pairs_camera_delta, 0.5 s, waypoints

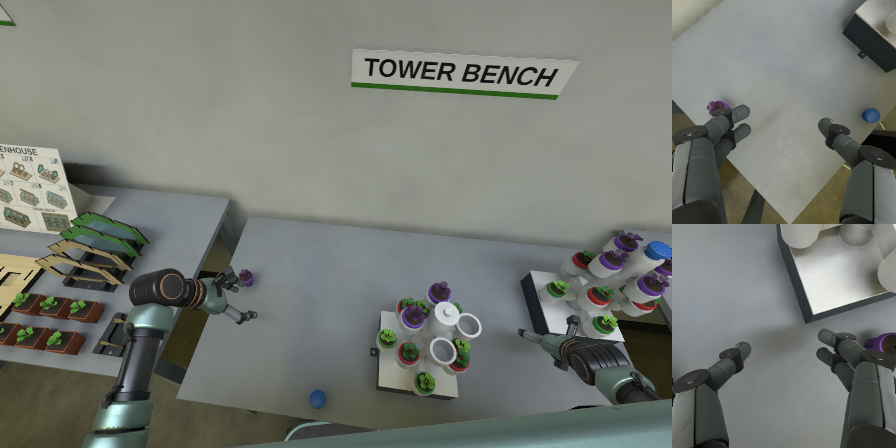R 562 315 802, 19 17 97, 93 29 -23, 74, tips 0 -46 145, 12 45 147, -12 45 147. L -235 194 744, 41 31 86, 57 65 -50, 76, tips 0 47 145, 12 -45 147, -12 -46 147. Base. Head -5 52. Camera 1634, 0 -61 -79

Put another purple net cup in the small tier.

R: position x=+1 y=+1 z=+0 thumb thumb_x=+0 thumb_y=+0 thumb_z=+0 index index_x=+0 index_y=+0 index_z=+0 middle middle_x=+0 middle_y=+0 middle_z=+0 | L: position x=+1 y=+0 z=-1 rotation rx=+0.1 ry=+0.0 rz=+0.0 grip=+1 thumb thumb_x=+0 thumb_y=+0 thumb_z=+0 index index_x=+0 index_y=+0 index_z=+0 middle middle_x=+0 middle_y=+0 middle_z=+0 | base forward=+62 left=-26 turn_left=-12.0
